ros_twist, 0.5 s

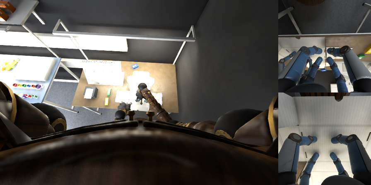R 448 -21 19, -1 -1 -100, 75 66 -2, 69, tips 0 -47 177, 43 0 176, 0 42 176, -44 0 176. L 329 136 82, 46 -4 -89, -57 75 -33, 30, tips 0 25 179, 24 0 179, 0 -24 179, -24 0 179. Base. Head 2 69. Camera 84 1 1111, 36 1 -93, 3 -100 0

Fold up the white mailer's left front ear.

right_twist: {linear: {x: 0.000, y: 0.000, z: 0.000}, angular: {x: 0.00, y: 0.00, z: 0.00}}
right_gripper: {position: 0.078}
right_thumb: {thumb_x: 0.000, thumb_y: 0.000, thumb_z: 0.000}
right_index: {index_x: 0.000, index_y: 0.000, index_z: 0.000}
right_middle: {middle_x: 0.000, middle_y: 0.000, middle_z: 0.000}
right_ring: {ring_x: 0.000, ring_y: 0.000, ring_z: 0.000}
left_twist: {linear: {x: 0.000, y: 0.001, z: -0.050}, angular: {x: 0.01, y: -0.01, z: 0.02}}
left_gripper: {position: 0.029}
left_thumb: {thumb_x: 0.000, thumb_y: -0.003, thumb_z: 0.000}
left_index: {index_x: -0.002, index_y: 0.000, index_z: 0.000}
left_middle: {middle_x: 0.000, middle_y: 0.002, middle_z: 0.000}
left_ring: {ring_x: 0.002, ring_y: 0.000, ring_z: 0.000}
cmd_vel: {linear: {x: 0.000, y: 0.000}, angular: {z: 0.000}}
head: {pan: 0.00, tilt: 0.00}
